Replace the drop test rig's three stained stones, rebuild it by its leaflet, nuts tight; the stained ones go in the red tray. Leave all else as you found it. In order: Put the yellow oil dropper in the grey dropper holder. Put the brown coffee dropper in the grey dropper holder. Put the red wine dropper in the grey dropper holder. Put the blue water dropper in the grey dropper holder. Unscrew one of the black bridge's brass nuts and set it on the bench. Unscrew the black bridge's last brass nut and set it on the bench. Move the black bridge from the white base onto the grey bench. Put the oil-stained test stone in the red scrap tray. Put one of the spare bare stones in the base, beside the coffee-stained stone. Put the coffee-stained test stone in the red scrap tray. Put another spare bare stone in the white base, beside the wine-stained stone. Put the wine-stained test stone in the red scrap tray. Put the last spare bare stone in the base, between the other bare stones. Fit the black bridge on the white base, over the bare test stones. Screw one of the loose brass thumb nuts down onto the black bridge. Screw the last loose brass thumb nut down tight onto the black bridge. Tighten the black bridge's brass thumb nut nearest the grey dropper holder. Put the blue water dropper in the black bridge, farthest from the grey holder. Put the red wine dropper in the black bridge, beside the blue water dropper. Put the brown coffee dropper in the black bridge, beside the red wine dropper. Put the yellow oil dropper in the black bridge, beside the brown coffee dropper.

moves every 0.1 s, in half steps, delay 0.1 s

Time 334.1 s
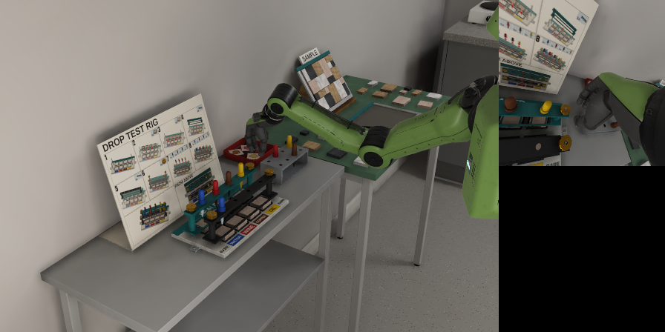C528 R506711660499600500452500588024t514528624i523566625m506566625r490540566e584687615

hold
hold
R502500500
R502500500
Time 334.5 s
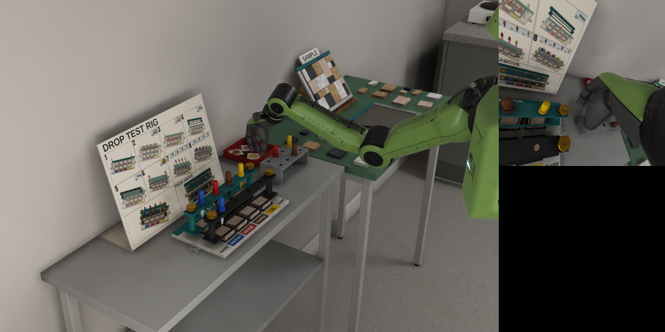C528 R506711660499600500452500588024t514528624i523566625m506566625r490540566e585687615

R502500500
hold
R502500500500500500500
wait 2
B503500495
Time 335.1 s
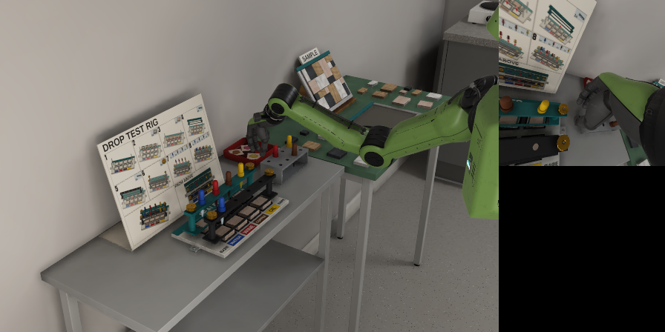C528 R506711660499600500453499588024t514528624i523566625m506566625r490540566e585687615

B513500481
B525499462
R496502504 B533499450
B533499452
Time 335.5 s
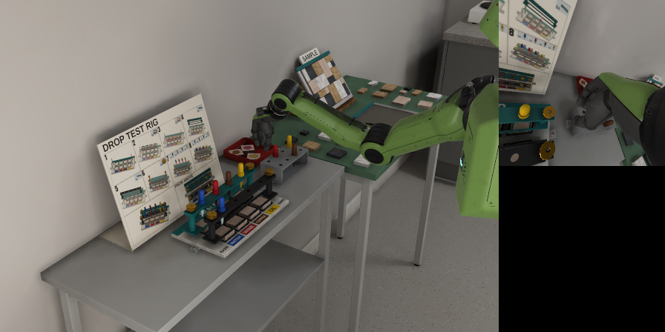C528 R511711670499600501459499591024t514528624i523566625m506566625r490540566e585687619

R498502502 B526499464
R504498496500500500500 B513500481
R506494494
R504494494
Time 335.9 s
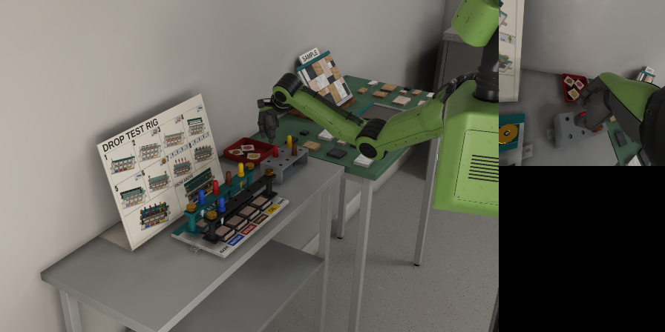C528 R515712684500600500467500594024t514528624i523566625m506566625r490540566e586687627

hold
hold
hold
hold
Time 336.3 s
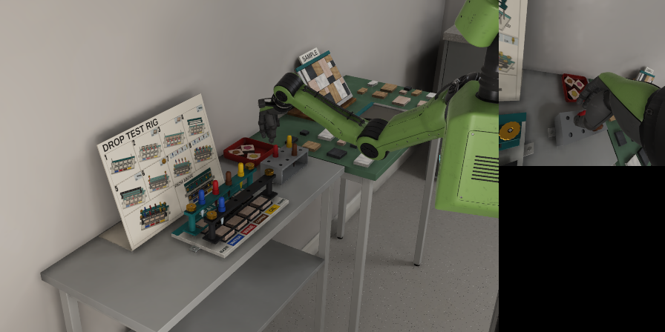C528 R515711683500600500467500594024t514528624i523566625m506566625r490540566e585687626

hold
hold
hold
hold
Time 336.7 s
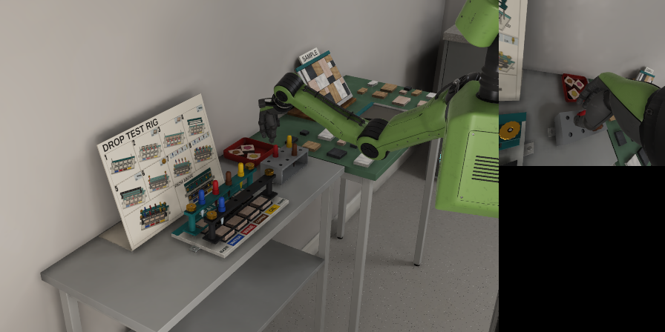C528 R515711683500600500467500594024t514528624i523566625m506566625r490540566e585687626

R518506533500510500500
R534516562500518500500
R536542564500518500500
R526568542
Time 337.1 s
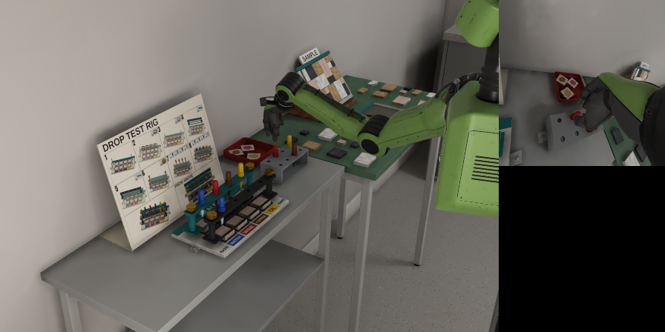C528 R519713691500600500474500597024t514528624i523566625m506566625r490540566e587685629

R513576519
R506566506500498500500
R500538500
R500514498
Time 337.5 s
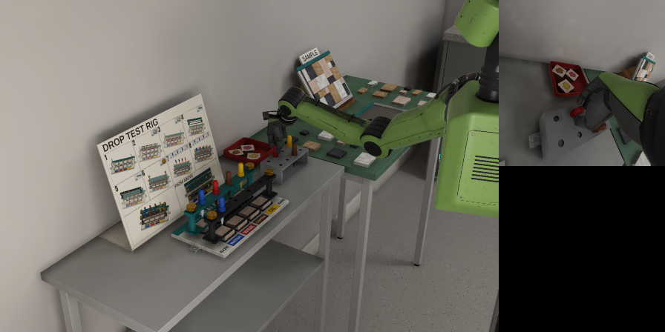C528 R522728695500600500476500597024t514528624i523566625m506566625r490540566e588687629

hold
hold
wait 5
Rt501504500i500496500m500495500
hold
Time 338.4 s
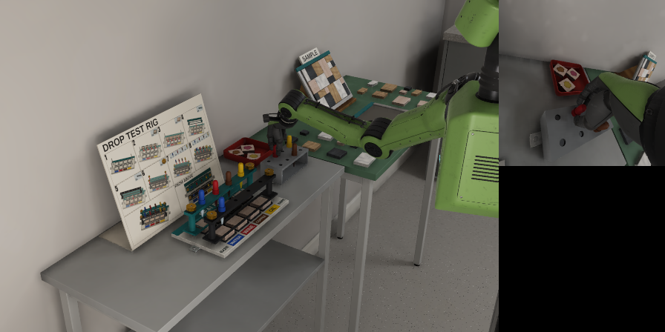C528 R522728695500600500476500597024t514528624i523566625m506566625r490540566e589687628

Ri500496500m500495500
Rt500503500i500496500m500495500
Ri500496500m500495500
Rt500503500i500496500m500495500
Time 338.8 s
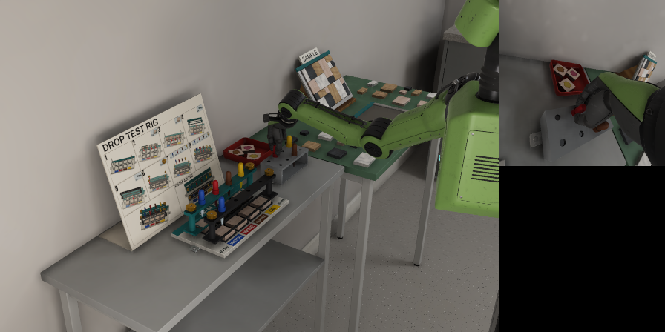C528 R522728695500600500476500597014t515532624i523561625m506560625r490540566e589687628

Rt500503500i500495500m500495500
Rt500499500i500499500m500499500
Rt500504499i500499499m500499499
Rt501509497i499497498m500497497r500500497
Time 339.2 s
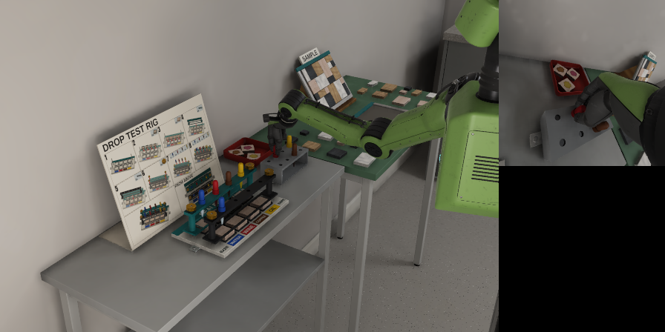C528 R522728695500600500476500597010t515532624i524558626m506555626r490540566e589687628

Rt501512496i499495498m500496497
Rt501510497m500496498r500500497
Ri499494498r500500497
hold
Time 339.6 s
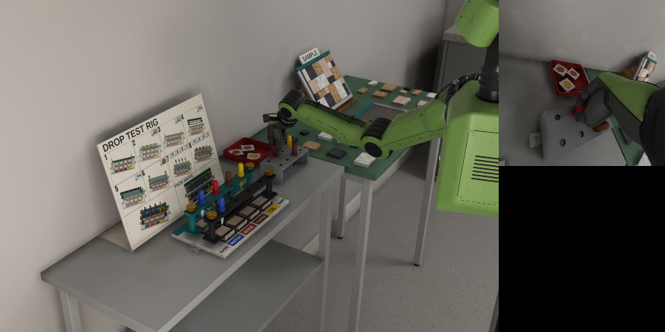C528 R522728695500600500476500597007t515535623i524558625m506555625r490540563e589687628

Rr500500497
Rr500501497
hold
R500484500
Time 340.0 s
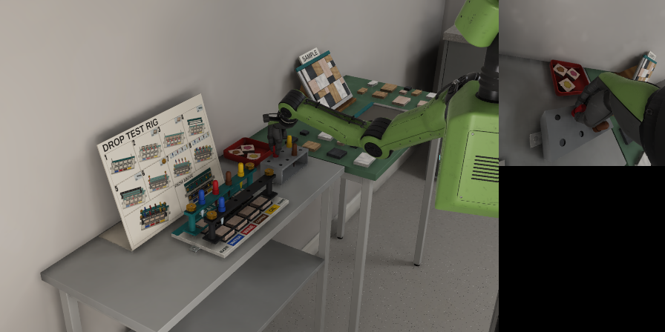C528 R522728695500600500476500597007t515534624i524558625m506555625r490541559e589687628

R500454500500502500500r500501498
R500428500500504500500
R500416498500506500500
R491422479500500500500
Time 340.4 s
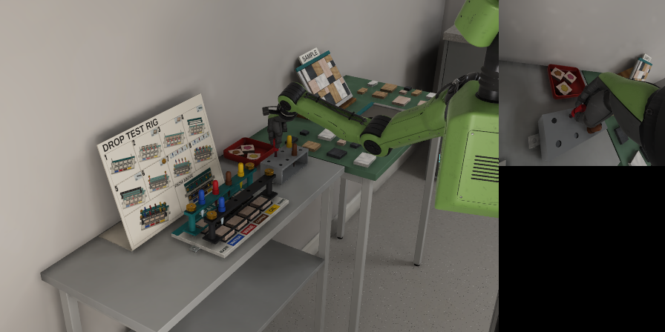C528 R522720695500600500477500597007t515534624i524558625m506555625r490542556e588686630

R479440449500490500500
R467462418500480500500
R462478402500474500500
R460486398500470500500
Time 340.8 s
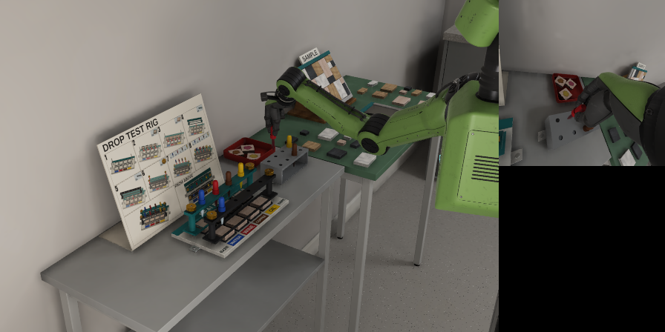C528 R518708686500600500472499596007t515534624i524558625m506555625r490542556e586686628

R460488396498468498500
R458488395498466498500
R456488395498464500500
R456488395500462500500
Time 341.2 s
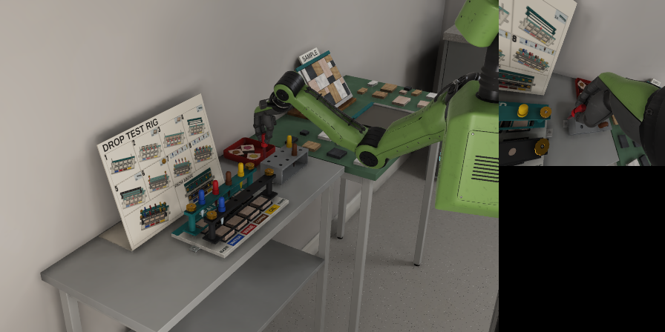C528 R510705665500600500451500587007t515534624i524558625m506555625r490542556e583692620

R458486397500462500500
R460486400498462500500
R460486400498462500500
R460488402498462500500
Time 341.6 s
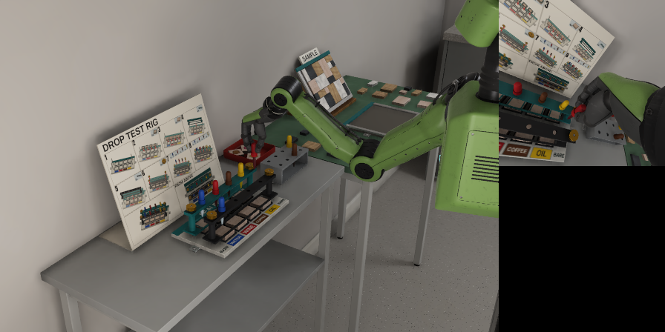C528 R502702644500600500430500571007t515534624i524558625m506555625r490542556e578696610

R460488402500462500500
R460488402500462500500
R462490402500462500500
R469510420498470500500
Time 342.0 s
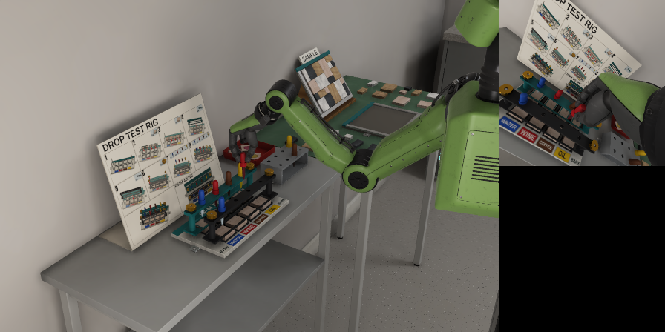C528 R494700625500600500413500550007t515534624i524558625m506555625r490542556e571697598

R481540453498482500500
R493550480
hold
R500508498500500502500
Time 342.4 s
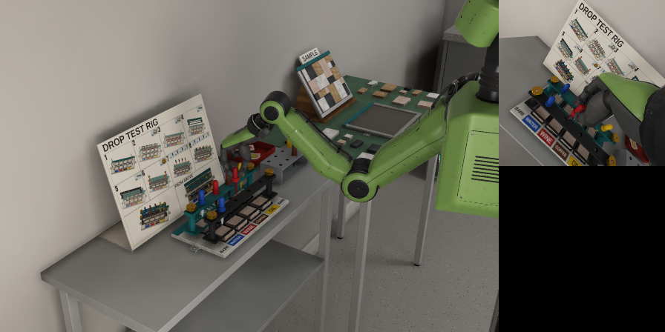C528 R490705614501600500407501536007t515534624i524558625m506555625r490542556e570699591

hold
hold
R498510502
R498524502
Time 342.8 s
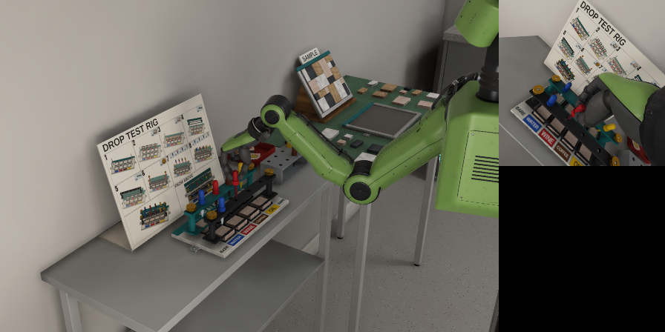C528 R490706613500600500407500536007t515534624i524558625m506555625r490542556e571700590

R500538502
R502544500
R502550500
R502548500
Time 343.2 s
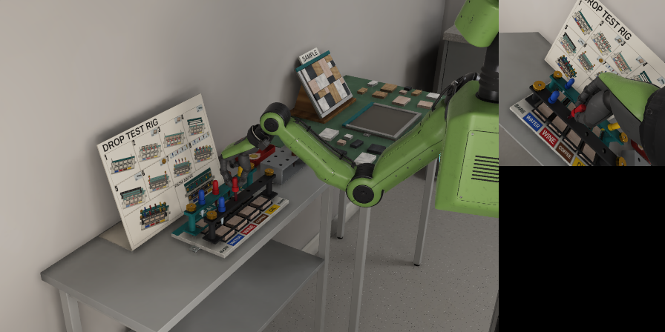C528 R490713614500600500407500536007t515534624i524558625m506555625r490542556e573702589

R502532500
hold
hold
hold
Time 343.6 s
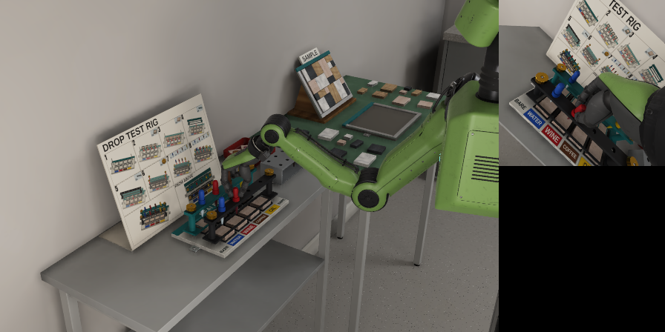C528 R490720614500600500407500536007t515534624i524558625m506555625r490542556e576704589

Rt501505499i499497499m500498500r500501500
Rt501500500i500499500m500499500r500500501
Rt500499500i500502500m500501500r500499500
Rt500498500i500503500m500503500
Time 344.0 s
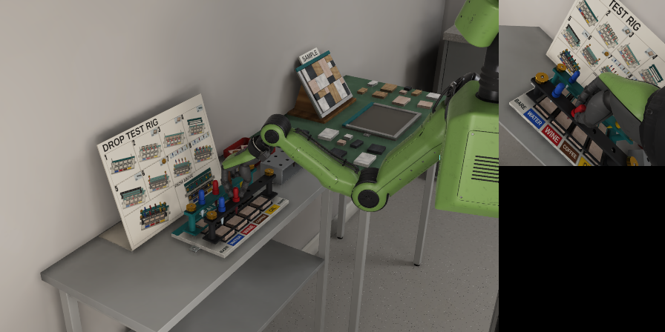C528 R490720614500600500407500536008t516534624i524558625m506555625r490543556e576704589

Rt500497500i500504500m500505500r500500499
Rt500495500i500506500m500509500r500500502
Rr500499505
Rm500505500r500500507
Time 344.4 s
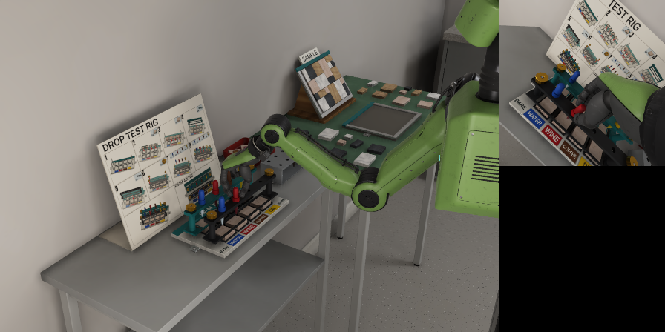C528 R490720614500600500407500536017t515530624i524563625m506561625r490542556e576704589

Rr500499506
Rr500499504
Rr500499503
hold
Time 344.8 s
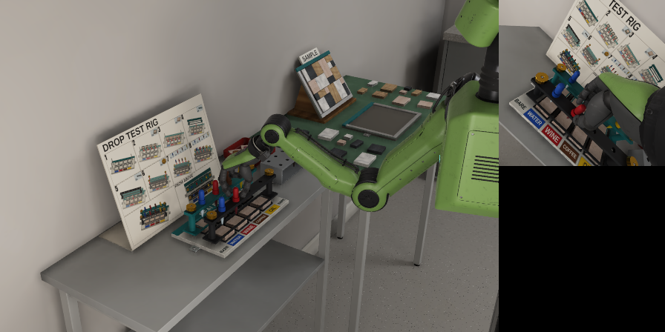C528 R490720614500600500407500536024t515528624i524566625m506566625r490540564e576704589

hold
R500464498
R502432502500502500500
R513426523500510500500
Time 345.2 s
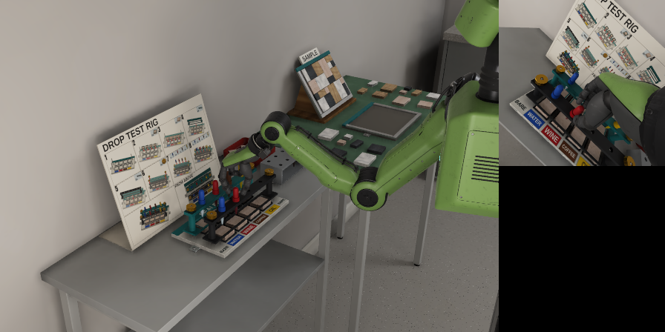C528 R490715614500600500407500536024t515527624i524566625m506566625r490540566e575704589

R527448550500520498500
R540474574500530500500
R547496587500538500500
R551508591500540500500
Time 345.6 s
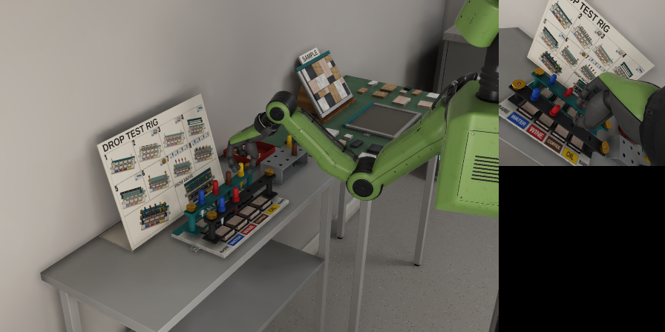C528 R496706624499600500414499551024t515527624i524566625m506566625r490540566e574700596

R551508591500540500500
R551506589500540500500
R551508589500540498500
R551508589500540498500
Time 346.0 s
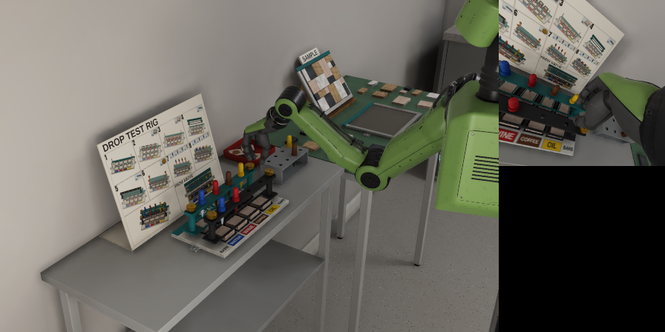C528 R506708643499600500432500573024t515527624i524566625m506566625r490540566e582700608

R551508589500540500500
R551506589502540500500
R551506589502538500500
R551506589500538500500
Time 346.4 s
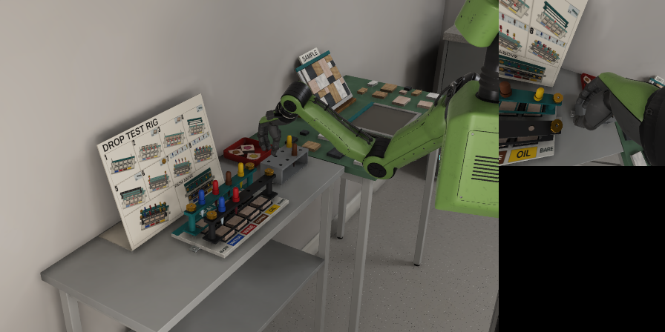C528 R516710661500600500455500589024t515527624i524566625m506566625r490540566e589697618

R551508589500540500500
R553508593500540500500
R555508595500540500500
R556506597502538500500
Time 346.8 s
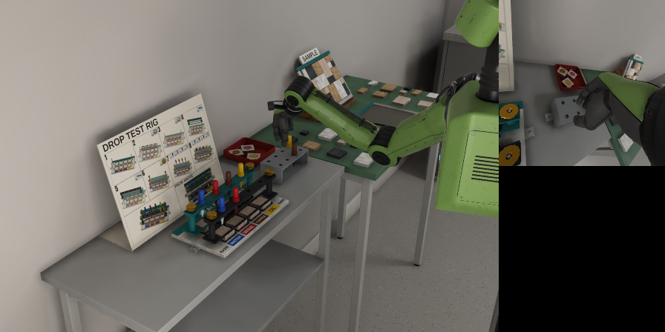C528 R526711679500600500482500598024t515527624i524566625m506566625r490540566e594692626

R557512595502534500500
R544538571502522500500
R528566542500510500500
R513578515500500498500
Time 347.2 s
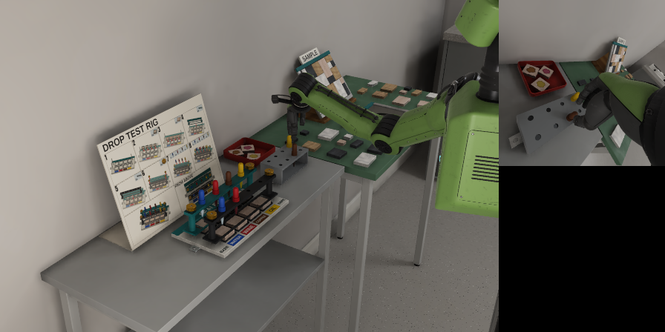C528 R536717696500600500502500600024t515527624i524566625m506566625r490540566e596687633

R504566504500494500500
R502540498
hold
hold
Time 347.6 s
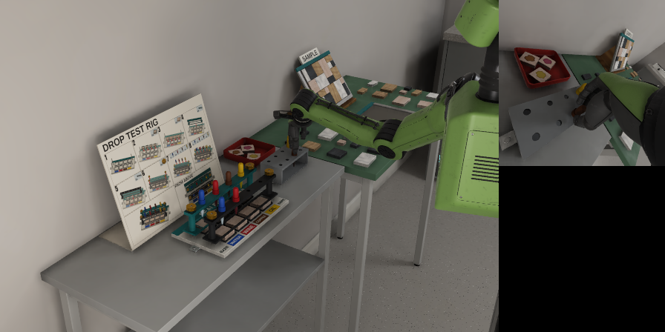C528 R537728697500600500500500600024t515527624i524566625m506566625r490540566e598690631

hold
Rt500503500i500496500m500496500
Rm500495500
R500500500t500503500i500495500m500495500
Rt499503500i500495500m500495500
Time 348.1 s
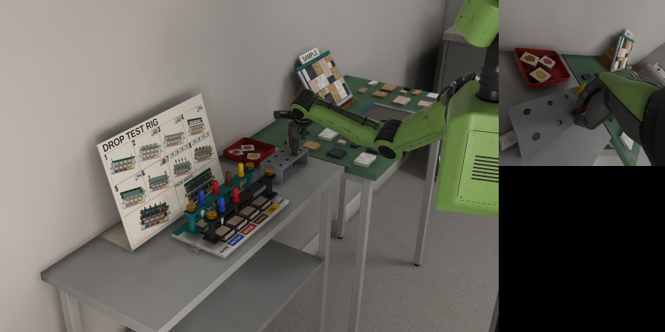C528 R537728697500600500500500600019t516530624i524563625m506563625r490540566e599690631

Ri500495500m500495500
Rt500503501i500495500m500495500
Rt500503501i500495500m500495500
Rt501500500i500499500m500499500
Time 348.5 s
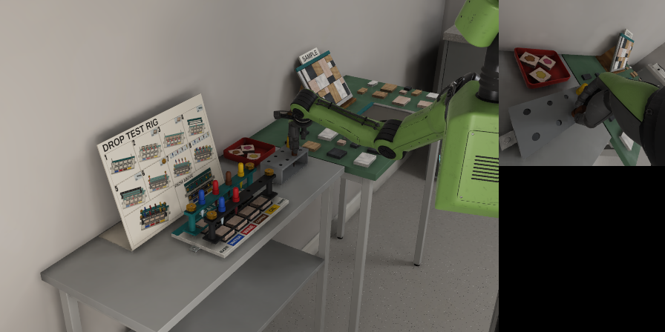C528 R537728697500600500500500600011t515532624i524558626m506557625r490540566e599690631

Rt501505498i499498499m500498499r500500499
Rt501510496i499496498m500497497r500500497
Rt501512496i499495498m500495497
Rr500500497
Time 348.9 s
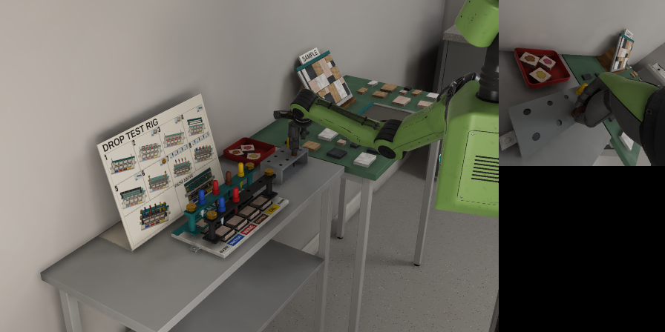C528 R537728697500600500500500600009t515533624i524557626m506556625r490540565e598690631

Ri498494498m499495498r500500497
Rt500510497r500500497
Rr500500497
R500494500500500500500
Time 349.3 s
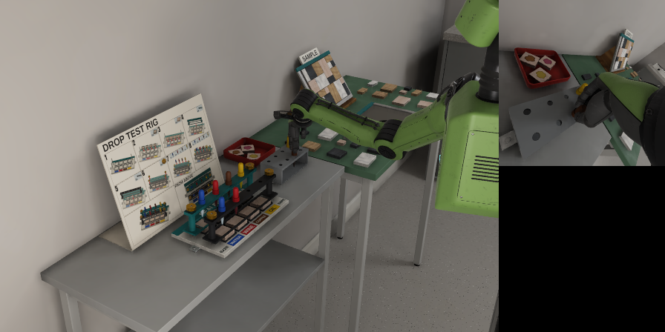C528 R537728697500600500500500600008t515534624i524557625m506556625r490540561e599690631

R500470500500504500500r500501497
R500442500500506500500
R500422498500506500500
R496418492r500501499
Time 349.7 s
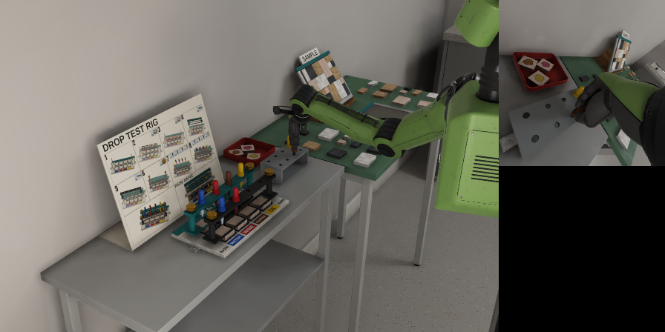C528 R537723697500600500502500600008t515534624i523557625m506556625r490541557e598688632

R482430467500494500500
R468450438500482500500
R455470415500472500500r500502499
R449482407500466500500
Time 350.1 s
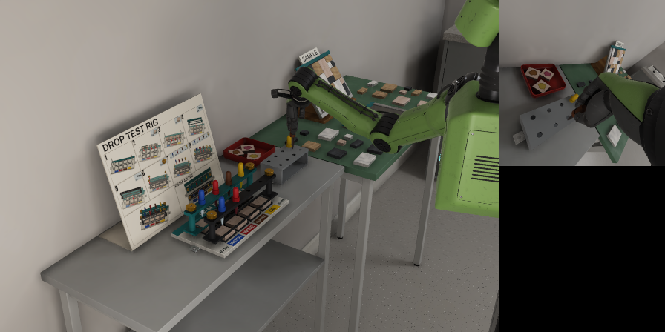C528 R533708691500600500498500600008t515534624i523557625m506556625r490542556e596687633

R449486405498462498500
R449486407498462498500
R451486411500462500500
R451488413500462502500
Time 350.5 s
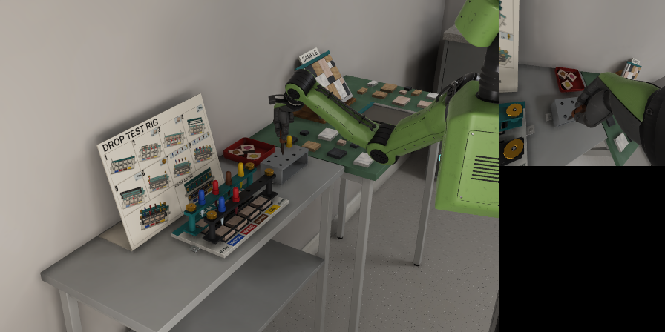C528 R524705672500600500473500596008t515534624i523557625m506556625r490544555e592692626

R453488415500462500500
R453488415498462500500
R453488415498462500500
R453488415498462500500
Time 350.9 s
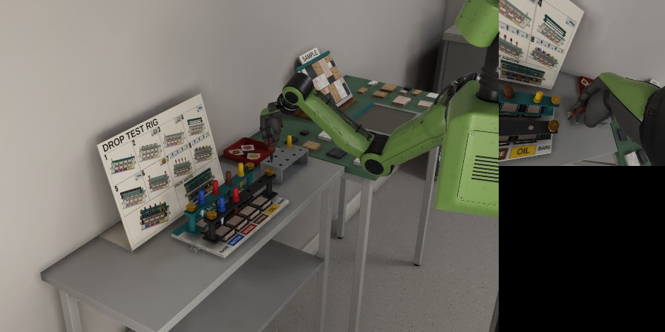C528 R514702655500600501448499585008t515534624i523557625m506556625r490544555e586696618

R453488415500462500500
R453488415500462500500
R455490415500464500500
R457496419498466500500
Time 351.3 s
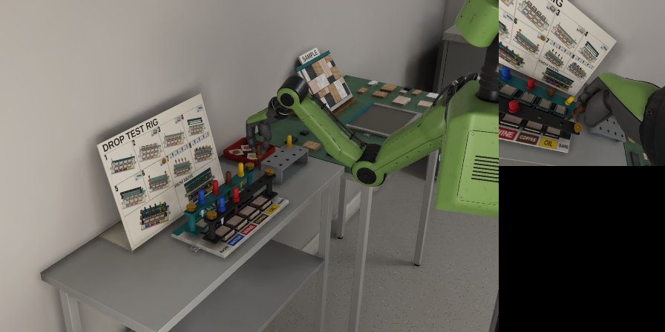C528 R505700638500600500427500568008t515534624i523557625m506556625r490544555e579698608

R469524442500476500500t499510497
R484548471500488500500
R496544492500496500500
hold
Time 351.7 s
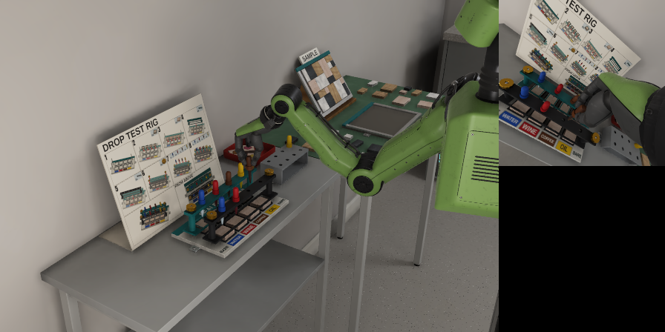C528 R499704626500600500416500554007t514534624i523557625m506556625r490544555e576700600

Rt500508498m500496499
Rt500506498i500495498m500497499
hold
Ri499496499r500499501
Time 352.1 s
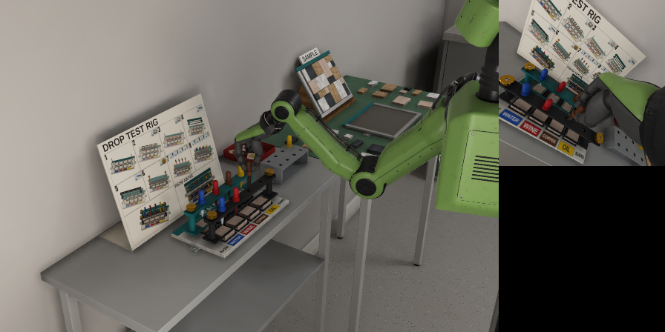C528 R499706626500600500416500554008t514533624i524556625m506556625r490544555e577701599

R498506498t501508498
R494514494500498500500
R494528494500496500500
R498542498500498500500
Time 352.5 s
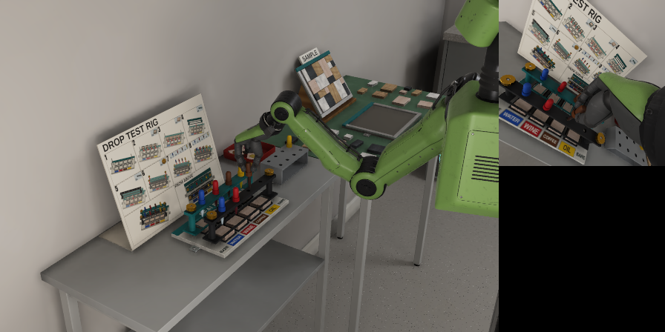C528 R498707626500600500415500553008t514533624i524556626m506556625r490543556e577702598

R504550502i499495498m500496498r500501499
R506552504500502500500t501508498
R504542504
R502522502
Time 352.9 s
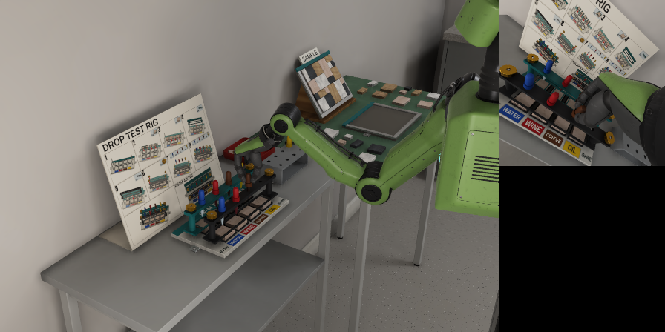C528 R498717626500600500415500553008t514533624i524556625m506556625r490544556e581705597

Rt501509498
hold
Rt502510497
Rt501505499i500498499m500498499
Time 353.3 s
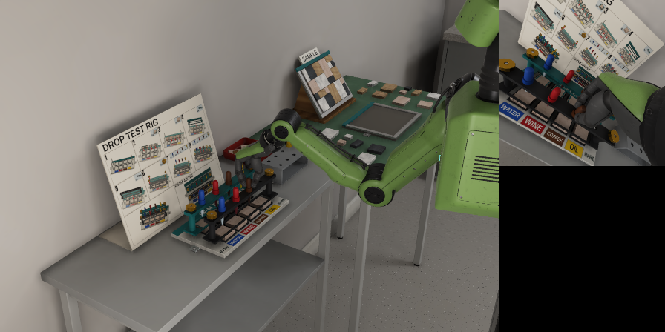C528 R499720626500600500415500553008t514533624i524556625m506556625r490544555e582706597

Rt500499500i500499500m500499500
Rt500498500i500501500m500501500
Rt500497500i500503500m500503500
Rt500497500i500504500m500504500
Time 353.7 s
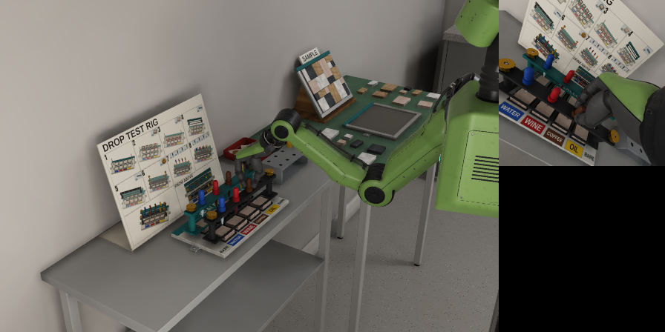C528 R499720626500600500415500553010t514531624i524557625m506556625r490544555e582706597

Rt500494500i500509500m500509500r500499502
Rt501497500r500497506
Rt501499500r500497506
Rr500498506
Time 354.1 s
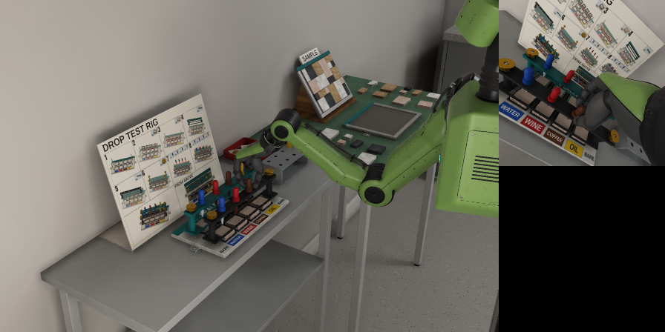C528 R499720626500600500415500553023t514526624i524565625m506565625r490542558e582706597

Rr500500505
hold
Rr500500502
hold
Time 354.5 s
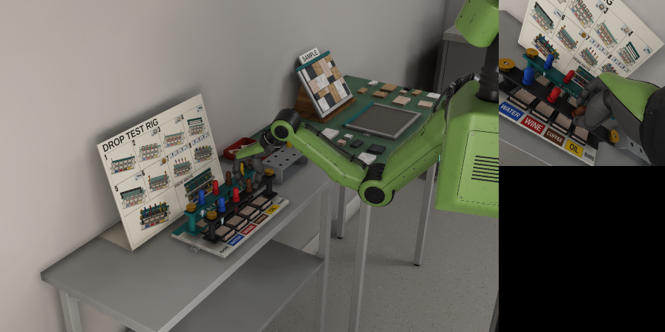C528 R499720626500600500415500553025t515527624i524566625m506566625r490541565e582706597

hold
R500468500
R502434502500502500500
R505414514500508500500
R512424531500514500500
